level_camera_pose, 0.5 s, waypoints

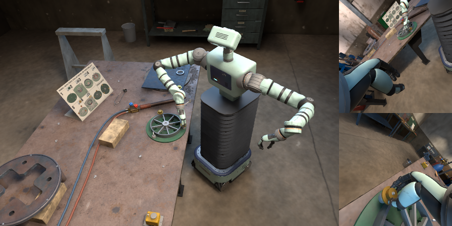R 12 1303 1330, 0 100 1, 8 1 -100, 19, tips 8 24 104, 21 55 105, 5 55 105. L 451 1119 926, 0 100 0, 98 0 -19, 19, tips 13 -24 104, 18 -56 106, 3 -55 105. Base. Camera 1361, -4 67 74, 100 7 0
R503826582500600501508501400019t500500500i500500500m500500500 L613780482500600500598500481019t500500500i500500500m500500500 B500500500

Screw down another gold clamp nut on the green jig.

R502826582500600500445500416000t511525490i497488496m500490496 L613780482500600500598500480019t500501500m501500500 B499500500
